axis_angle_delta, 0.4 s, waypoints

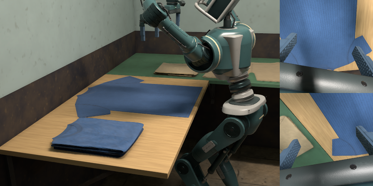R 409 -73 1184, 0 0 -100, 0 100 0, 110. L 358 214 1168, 0 0 -100, 0 100 0, 110. Base. Camera -735 1676 1489, 59 -74 -33, -79 -62 -3

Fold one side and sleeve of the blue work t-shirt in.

right position: 0.1 -0.2 0.0; rotation: 0.95 0.30 -0.08 0.1
left position: 0.1 -0.2 0.0; rotation: 0.97 0.26 -0.04 0.1
base: 1.6 -4.9 0.0
